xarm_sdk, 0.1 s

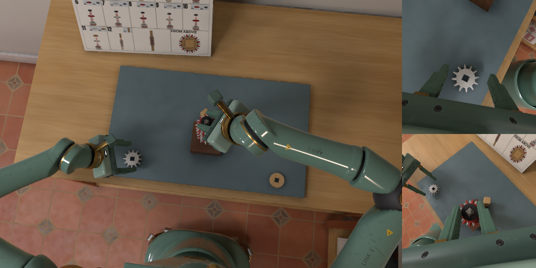R 498 11 260, 27 51 -82, 90 -44 2, 29. L 411 232 62, 19 -54 -82, -94 -35 1, 70. Base. Camera 274 -21 1125, 21 5 -98, 13 -99 -2
right.set_servo_cartesian([497.6, 11.4, 259.9, 178.7, -35.3, 64.9])
right.set_gripper_position(223)
left.set_servo_cartesian([410.9, 232.2, 62.0, 179.1, -35.1, -69.0])
left.set_gripper_position(539)
base.move(0.0, 0.0, 0.0)

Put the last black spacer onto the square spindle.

right.set_servo_cartesian([497.2, 11.3, 257.3, 178.7, -35.3, 64.9])
right.set_gripper_position(3)
left.set_servo_cartesian([410.9, 232.3, 57.6, 179.1, -35.1, -69.1])
